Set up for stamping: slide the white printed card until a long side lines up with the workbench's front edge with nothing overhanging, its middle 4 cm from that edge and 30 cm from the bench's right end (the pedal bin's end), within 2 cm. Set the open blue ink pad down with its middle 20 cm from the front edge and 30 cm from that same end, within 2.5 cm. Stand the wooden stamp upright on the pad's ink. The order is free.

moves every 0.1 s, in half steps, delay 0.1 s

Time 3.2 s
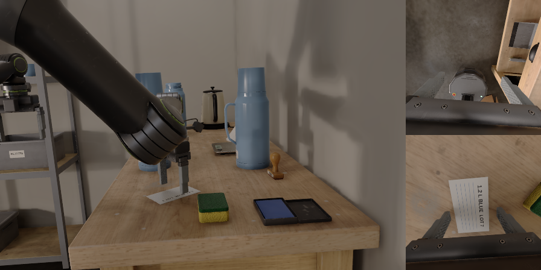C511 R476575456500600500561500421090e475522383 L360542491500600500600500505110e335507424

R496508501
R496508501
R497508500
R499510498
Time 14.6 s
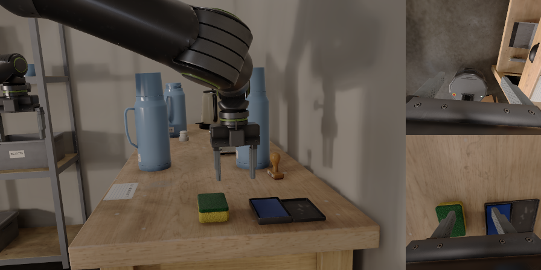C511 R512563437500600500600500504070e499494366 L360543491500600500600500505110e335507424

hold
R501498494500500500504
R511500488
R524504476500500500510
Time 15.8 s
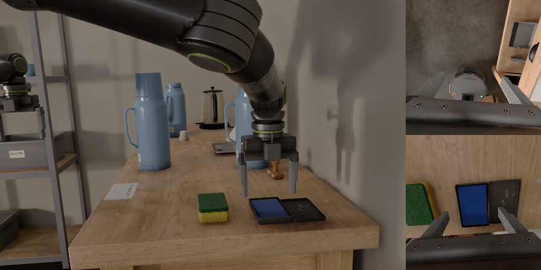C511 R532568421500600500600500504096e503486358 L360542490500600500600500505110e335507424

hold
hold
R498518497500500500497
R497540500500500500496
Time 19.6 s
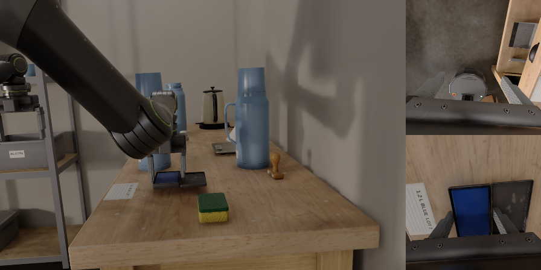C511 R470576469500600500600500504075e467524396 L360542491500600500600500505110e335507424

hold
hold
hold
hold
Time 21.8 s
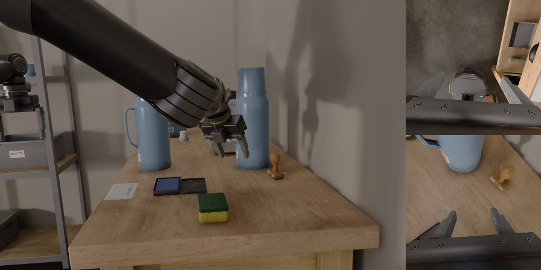C511 R525559476535584542583494444061e490506381 L360542491500600500600500505110e335507424

R597484506528532488500
R577484505522526489500
R551488503516518491497
R530492501511510495500
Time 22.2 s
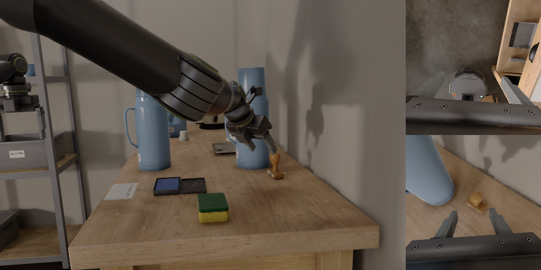C511 R543556478549573548570499429058e491505383 L360542491500600500600500505110e335507424

R519494499507506495500
R508494497503504498500
L498498497
R498498497
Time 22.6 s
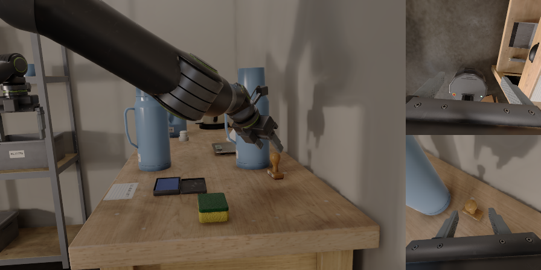C511 R545556478552571548568501427058e491505383 L360542491500600500600500505110e335507424

hold
R497500500
R500512507
R506526515500500500497
R513534522
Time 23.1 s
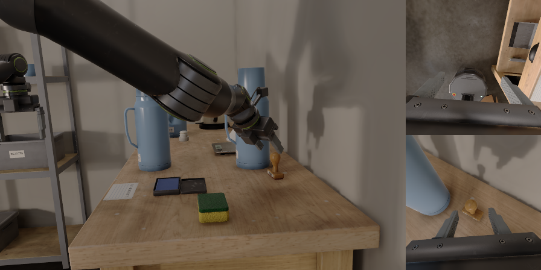C511 R546558480552571548568500427058e489506387 L360542491500600500600500505110e335507424

R520536525
R519530521
R514520512
R505506504
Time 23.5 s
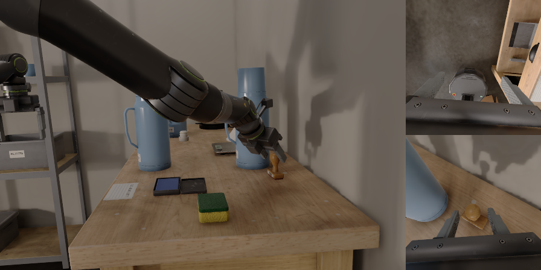C511 R550565485551571548568500427055e484506397 L360542491500600500600500505110e335507424

hold
R497494495
R497496495500500500471
hold
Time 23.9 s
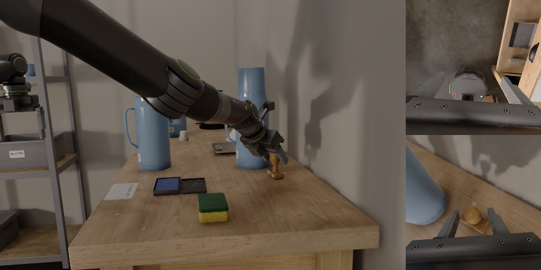C511 R551567485551571548568500427055e483505401 L360542491500600500600500505110e335507424

hold
hold
hold
hold
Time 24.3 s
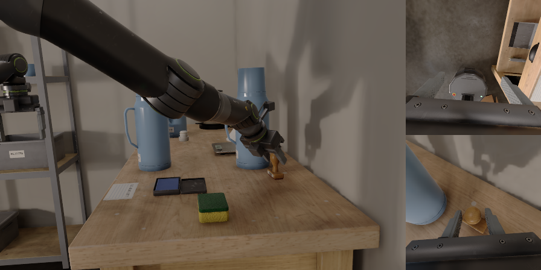C511 R551567486551571548568500427031e483505401 L360542491500600500600500505110e335507424

hold
hold
R497494495502500499496
hold
hold
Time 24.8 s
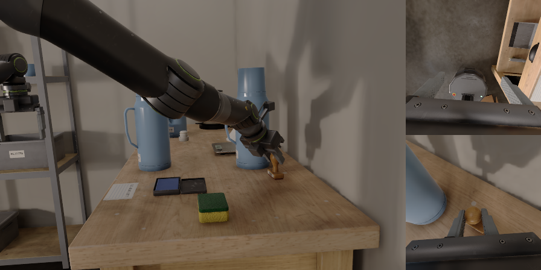C511 R551567485552571548568501427030e483506400 L360542491500600500600500505110e335507424

hold
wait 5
R495494496
hold
hold
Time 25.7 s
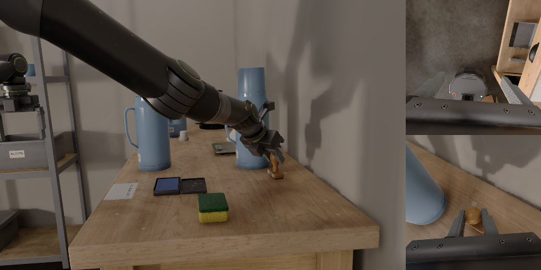C511 R551567486552571549568501427030e483506400 L360542491500600500600500505110e335507424

hold
R494470495
R485446493
R455444488500502500500
R424454482
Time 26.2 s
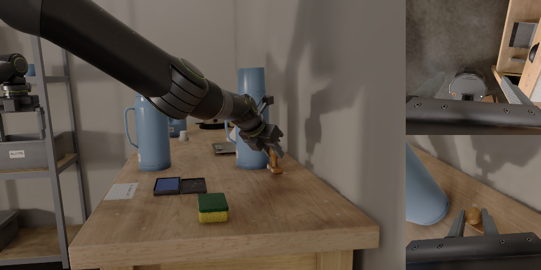C511 R549560485552571548568500427030e487506392 L360542491500600500600500505110e335507424

R405470479500502500500
R396488480500502500500
R391498481500502500500
R393500480500504500500
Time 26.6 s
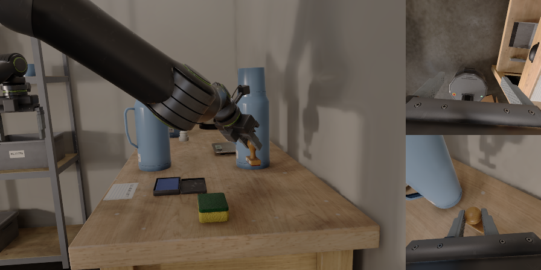C511 R531555481553570547567500426030e487510383 L360542490500600500600500505110e335507424

R393500480
R393500480500502500500
R393500480498502501500
R393500480
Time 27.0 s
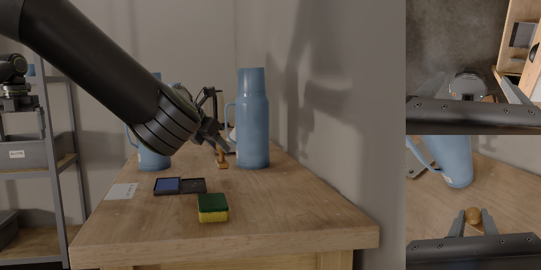C511 R505555477554570546565500424030e477522378 L360542491500600500600500505110e335507424

R391498481500502500500
R393500480500504500500
R399510481
R412520483500502500500
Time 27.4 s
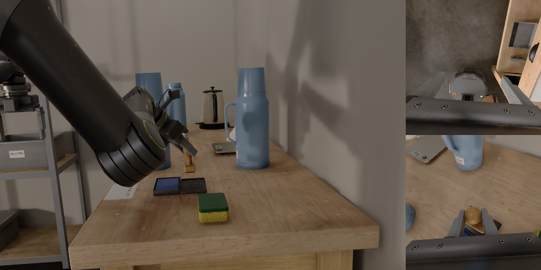C511 R482555473555571545563500423030e459534377 L360542491500600500600500505110e335507424

R446532489
R479538495
R495526496
hold
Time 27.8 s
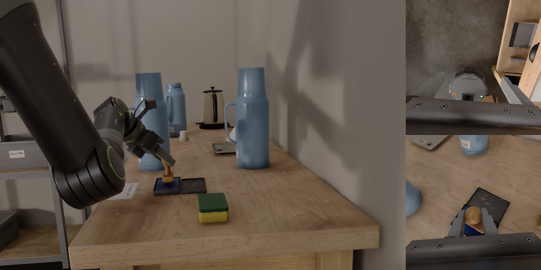C511 R472562471555571544563500422030e450538375 L360542491500600500600500505110e335507424

hold
R497496500
R497498500502500499524
hold
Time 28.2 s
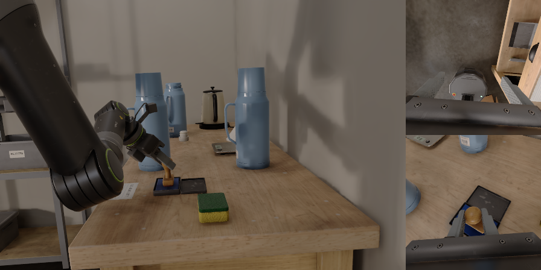C511 R472563471555571544563500422030e449538375 L360542491500600500600500505110e335507424

hold
hold
hold
hold
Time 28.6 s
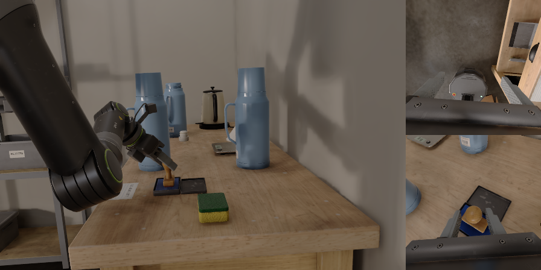C511 R472563471555571545563500422054e449538375 L360542491500600500600500505110e335507424

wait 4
R502498499
hold
hold
hold
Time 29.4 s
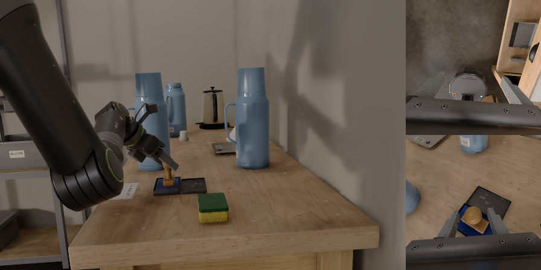C511 R473563471555571545563500422054e450538375 L360542491500600500600500505110e335507424

R488486489
R476470480
R464454469
R455440461
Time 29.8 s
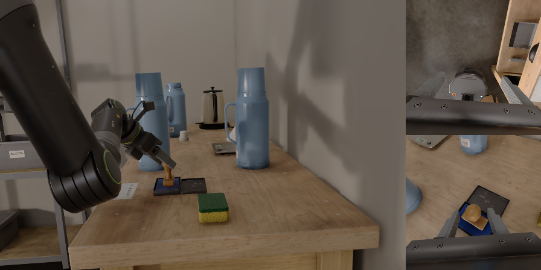C511 R469559468555570545563500422054e447539373 L360542491500600500600500505110e335507424

R452432456
R455432453
R460436457
R465444461
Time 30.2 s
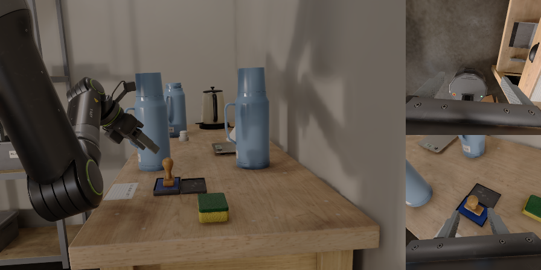C511 R459545459555571545563500422054e439542371 L360542491500600500600500505110e335507424

R473458472
R483474483
R493486490
hold
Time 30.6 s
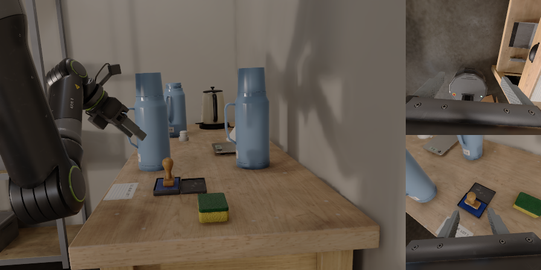C511 R455537454555571545563500422054e434542372 L360542491500600500600500505110e335507424

hold
hold
R496498498
hold
